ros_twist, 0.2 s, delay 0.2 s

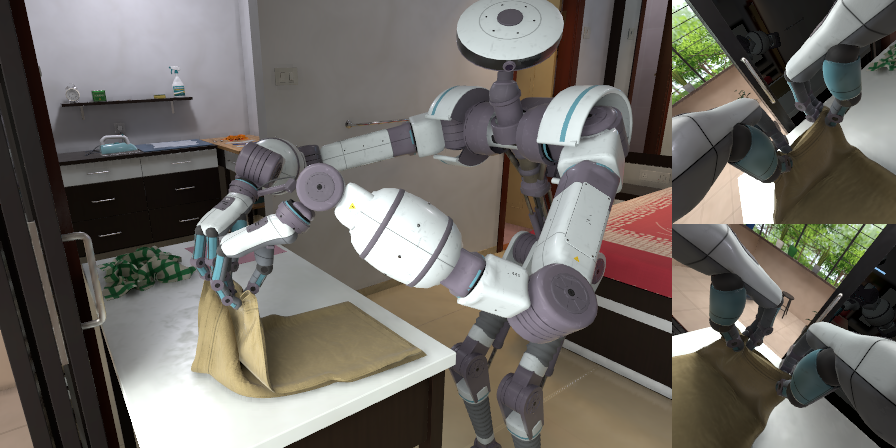R 886 -59 1017, 14 10 -98, 93 31 17, 0, tips 23 51 151, 30 69 154, 6 69 153. L 888 47 1015, 15 -11 -98, -94 30 -17, 0, tips 23 -51 152, 30 -71 154, 6 -68 153. Base. Camera 1151 805 1394, -50 -81 -30, -84 54 -3

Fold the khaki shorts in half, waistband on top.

right_twist: {linear: {x: -0.002, y: 0.000, z: -0.002}, angular: {x: 0.00, y: -0.02, z: 0.00}}
right_gripper: {position: 0.000}
right_thumb: {thumb_x: -0.005, thumb_y: -0.010, thumb_z: 0.005}
right_index: {index_x: -0.001, index_y: 0.005, index_z: 0.000}
right_middle: {middle_x: 0.000, middle_y: 0.000, middle_z: 0.000}
left_twist: {linear: {x: -0.003, y: 0.001, z: 0.001}, angular: {x: 0.00, y: 0.00, z: 0.00}}
left_gripper: {position: 0.000}
left_thumb: {thumb_x: 0.000, thumb_y: 0.000, thumb_z: 0.000}
left_index: {index_x: 0.000, index_y: 0.000, index_z: 0.000}
left_middle: {middle_x: 0.000, middle_y: 0.000, middle_z: 0.000}
cmd_vel: {linear: {x: 0.000, y: 0.000}, angular: {z: 0.00}}
